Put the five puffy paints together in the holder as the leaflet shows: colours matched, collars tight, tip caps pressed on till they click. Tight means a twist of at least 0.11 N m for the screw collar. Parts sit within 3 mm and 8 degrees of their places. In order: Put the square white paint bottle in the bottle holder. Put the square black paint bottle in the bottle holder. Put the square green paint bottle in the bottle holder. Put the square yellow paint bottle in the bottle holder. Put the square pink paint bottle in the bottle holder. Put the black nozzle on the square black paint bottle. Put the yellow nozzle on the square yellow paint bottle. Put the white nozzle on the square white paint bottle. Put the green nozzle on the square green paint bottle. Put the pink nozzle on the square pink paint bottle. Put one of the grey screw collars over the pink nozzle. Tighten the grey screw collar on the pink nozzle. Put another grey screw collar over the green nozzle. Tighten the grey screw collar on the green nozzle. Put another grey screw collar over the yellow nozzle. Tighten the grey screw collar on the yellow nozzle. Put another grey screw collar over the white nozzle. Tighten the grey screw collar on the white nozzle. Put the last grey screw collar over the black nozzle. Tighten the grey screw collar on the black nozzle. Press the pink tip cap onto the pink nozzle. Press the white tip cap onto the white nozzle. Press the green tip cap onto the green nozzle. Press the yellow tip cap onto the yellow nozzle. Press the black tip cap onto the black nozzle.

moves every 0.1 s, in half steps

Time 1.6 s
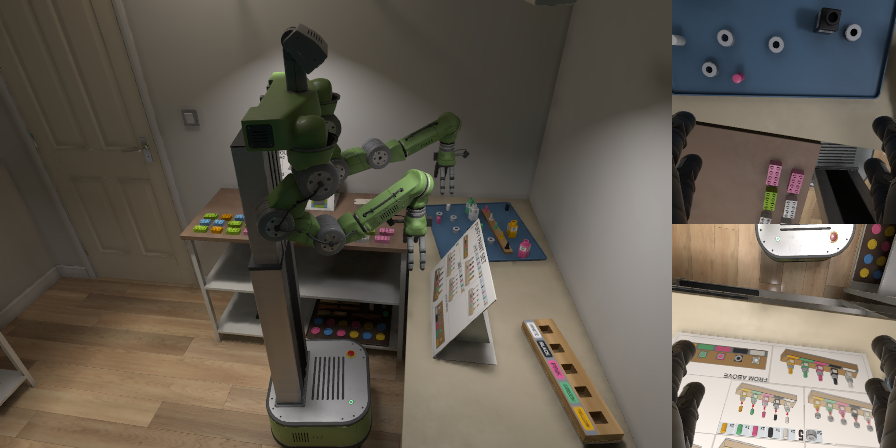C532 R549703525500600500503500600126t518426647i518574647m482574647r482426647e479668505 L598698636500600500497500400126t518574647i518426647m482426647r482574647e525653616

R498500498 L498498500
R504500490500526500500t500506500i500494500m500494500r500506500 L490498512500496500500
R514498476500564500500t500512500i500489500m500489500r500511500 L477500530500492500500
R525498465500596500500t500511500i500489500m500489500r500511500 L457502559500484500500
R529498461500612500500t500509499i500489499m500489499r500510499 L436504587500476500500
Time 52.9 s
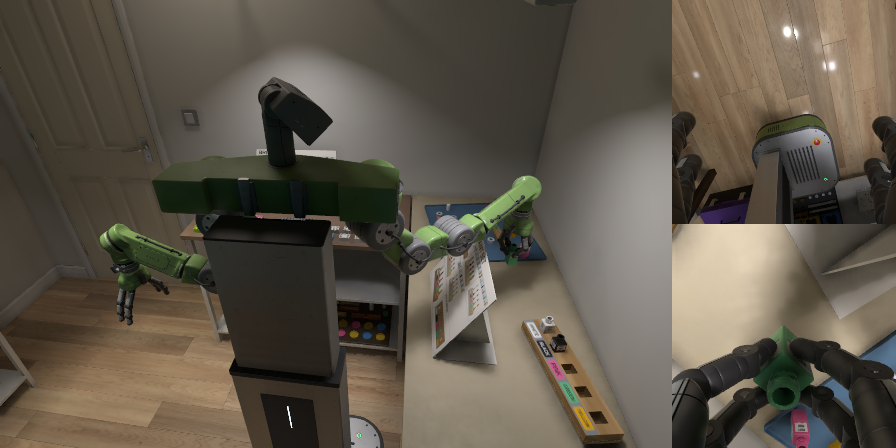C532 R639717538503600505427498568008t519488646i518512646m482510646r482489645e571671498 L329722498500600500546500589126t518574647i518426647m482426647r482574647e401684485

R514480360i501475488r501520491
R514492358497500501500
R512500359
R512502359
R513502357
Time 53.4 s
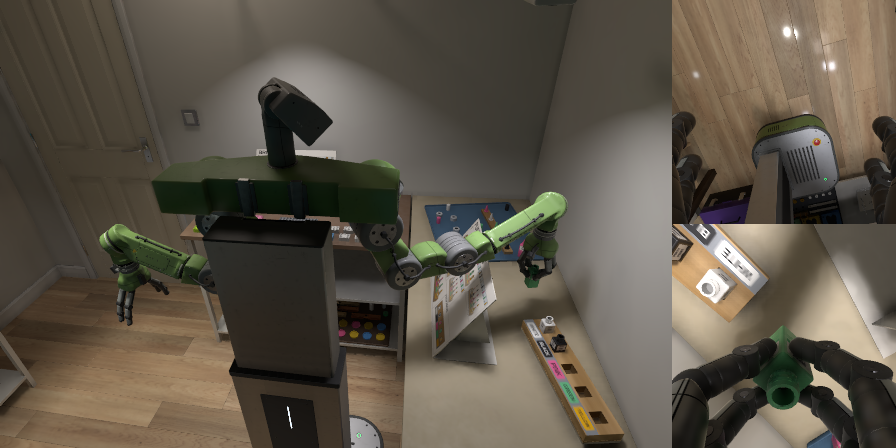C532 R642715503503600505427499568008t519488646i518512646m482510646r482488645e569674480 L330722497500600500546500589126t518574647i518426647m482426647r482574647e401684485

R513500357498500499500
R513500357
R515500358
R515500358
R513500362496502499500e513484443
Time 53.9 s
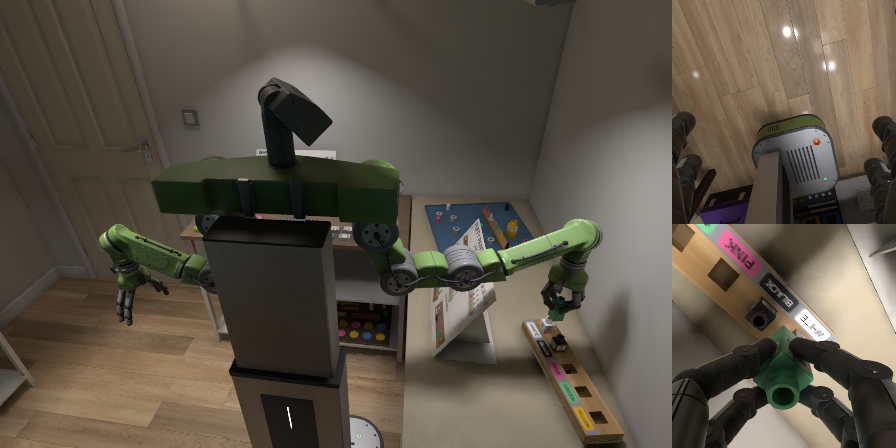C532 R646715466503600505427499568008t519488646i518512646m482510646r482488645e570673464 L329722497500600500546500589126t518574647i518426647m482426647r482574647e401684485

R513500362e515480444
R513500362i501476487m501479490r501521490
R514508366
R511516378
R508534409
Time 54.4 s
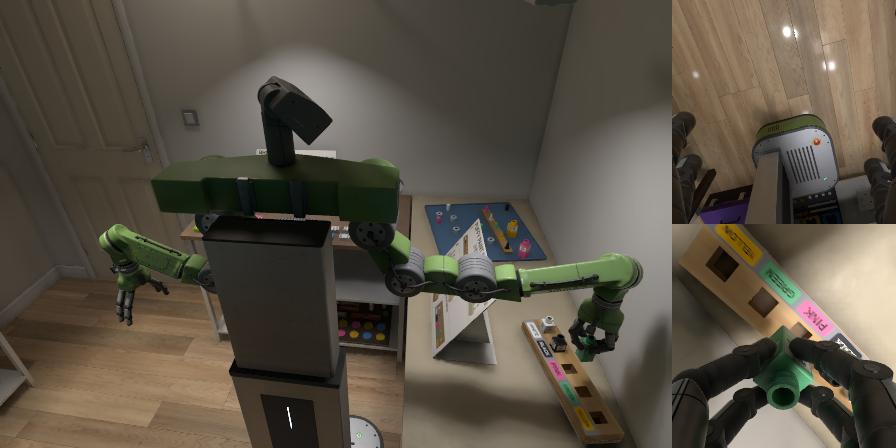C532 R649717432503600504428499569008t519488646i518512646m482510646r482489645e574669449 L329722497500600501546500589126t518574647i518426647m482426647r482574647e401683485

R506554445
R502576477
R500588496
R498576506
R498552506
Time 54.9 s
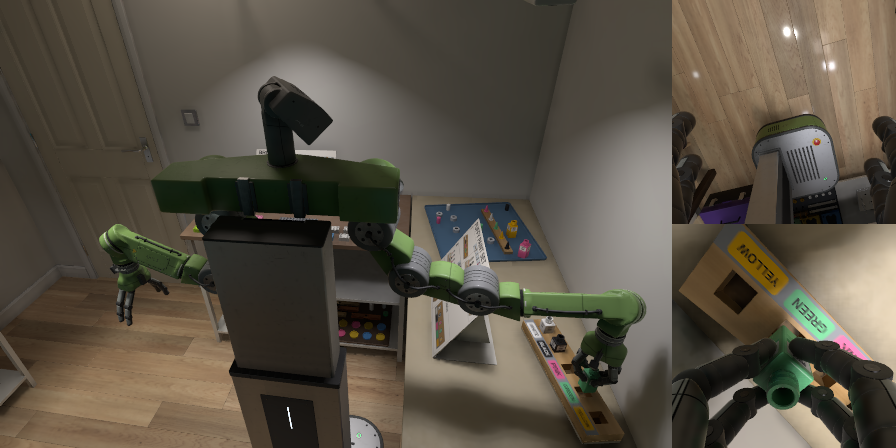C532 R650736424503600504428499569008t519488646i518512646m482510646r482489645e574675445 L330722497500600500546500589126t518574647i518426647m482426647r482574647e401683485

R499524504
hold
hold
hold
hold
hold
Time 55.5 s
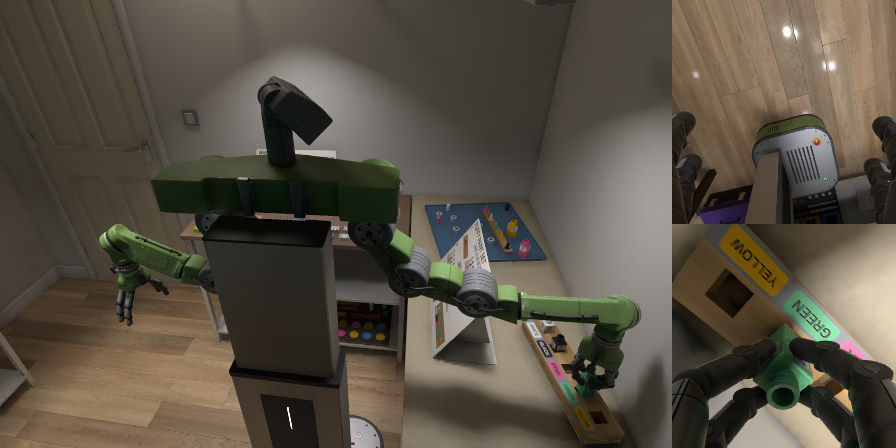C532 R650739425504600503428500569008t519488646i518512646m482510646r482489645e574677446 L330722497500600500546500589126t518574647i518426647m482426647r482574647e401683485

R499498504
hold
R497498503
hold
hold
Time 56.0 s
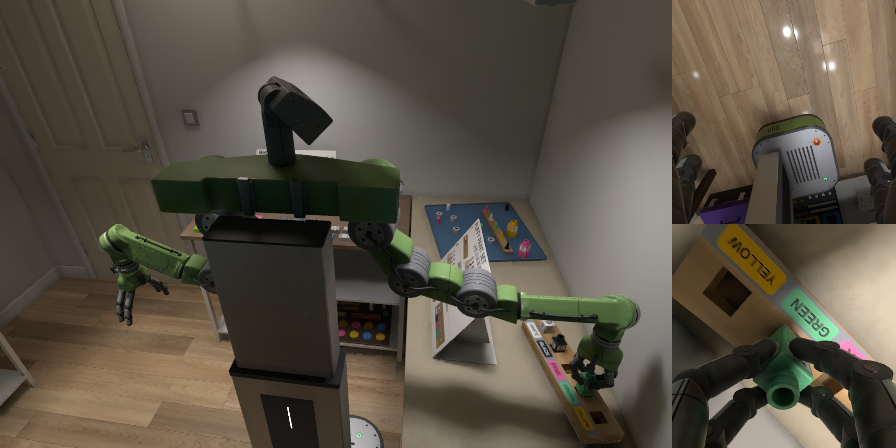C532 R650739425504600503428500569008t519488646i518512646m482510646r482489645e574677446 L330722497500600500546500589126t518574647i518426647m482426647r482574647e401683485

hold
R499498502500498500500
R499500502499496502500
R499504502499496502500
R497508501
R497510501
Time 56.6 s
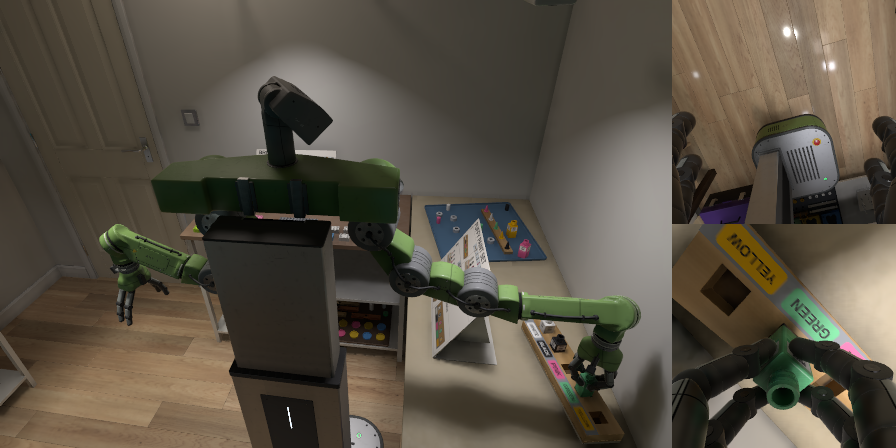C532 R650741426503600503426500567008t519488646i518512646m482510646r482489645e575677446 L330722497500600500546500589126t518574647i518426647m482426647r482574647e401683485

R497508501
R498508499t499517491i501476487m501480490r501521490
R497510501
R498510499
R500510500i501476487m501479490r501521490
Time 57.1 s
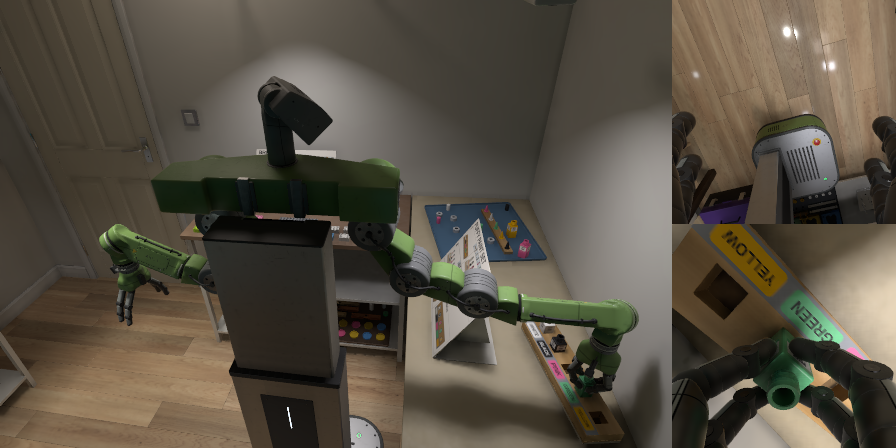C532 R650743426503600503426500567008t519488646i518512646m482510646r482489645e574678446 L330722497500600500546500589126t518574647i518426647m482426647r482574647e401683485

R498510499t499517492i501476487m501479490r501520490
R497510501i501476487m501479490r501521490
R497510501i501476487m501479490r501521490
R499508502i501476487m501479490r501521490
R498508499i501476487m501479490r501520490
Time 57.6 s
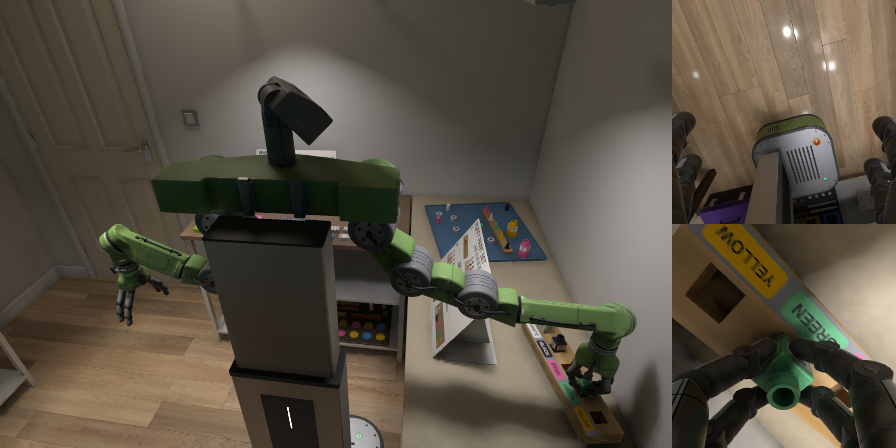C532 R650747426503600503426500567008t519488646i518512646m482510646r482489645e575679446 L329722497500600500546500589126t518574647i518426647m482426647r482574647e401683485

R498506499i501476487m501479490r501520490
Ri501476487m501479490r501521490
R497500501i501476487m501479490r501521490
Ri501476487m501479490r501520490
Rt499514494i501480491m501483493r501517493
Rt500505498i500492497m500493498r500507498
R497498501t500499500i500501500m500501500r500499500
Rt500499500i500501500
R498496499t500499500i500501500m500502500r500499500
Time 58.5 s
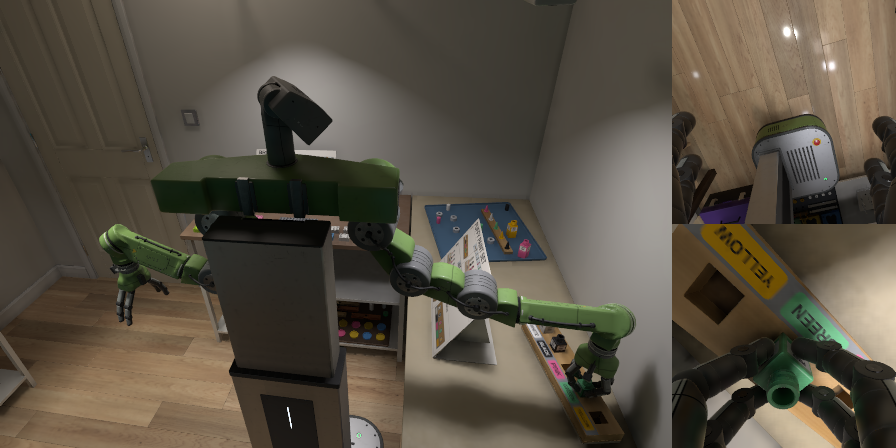C532 R650747426503600503426500567012t519486646i518514647m482512646r482487646e575679446 L329722497500600500546500589126t518574647i518426647m482426647r482574647e401683485

Rt500498500i500502500m500502500r500498500
Rt500495500i500506500m500506500r500495500
Rt499491500i500510500m500511500r500490500
hold
R499498502t500496500i500504500m500506500r500495501
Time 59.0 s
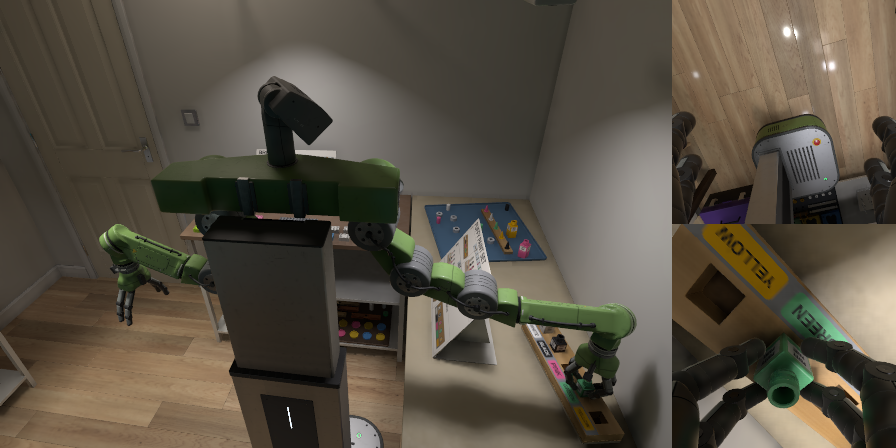C532 R650747425503600503426500567028t518478646i518522647m482521647r482479646e575679446 L330722497500600500546500589126t518574647i518426647m482426647r482574647e401683485

R499496502
R497480501t500501500
R498456499
R498422499
R497396501
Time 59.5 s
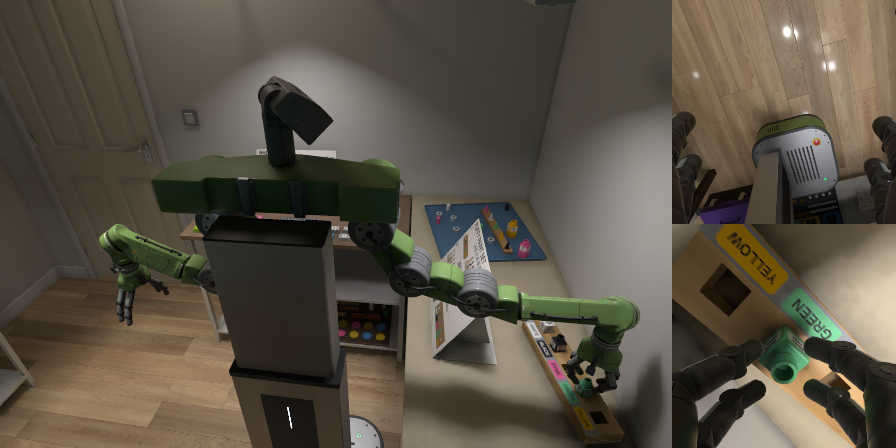C532 R650738425503600503426500567029t518478646i518523647m482523647r482477647e574677446 L330722497500600500546500589126t518574647i518426647m482426647r482574647e401683485

R498396506
R498412516t500497500i500502500m500502500r500498500
R497438548t500496500i500503500m500503500r500497500
R495458583
R493478615499500502500
